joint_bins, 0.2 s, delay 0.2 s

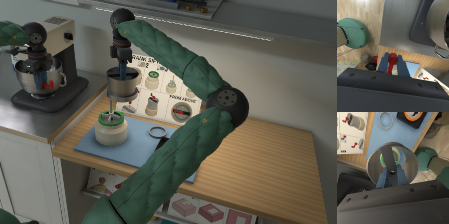R joints 132 45 -108 95 -60 99 -64, 745 -256 332, 0 0 -100, -93 -37 0, 22. L joints 134 28 -118 99 -53 82 -46, 735 61 255, 0 0 -100, 97 -25 0, 23. Torso joints 492. Camera -309 -424 872, 84 -2 -55, 4 -100 9

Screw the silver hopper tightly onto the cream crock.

122 128 126 136 122 118 135 1 128 128 128 128 128 128 128 0 127
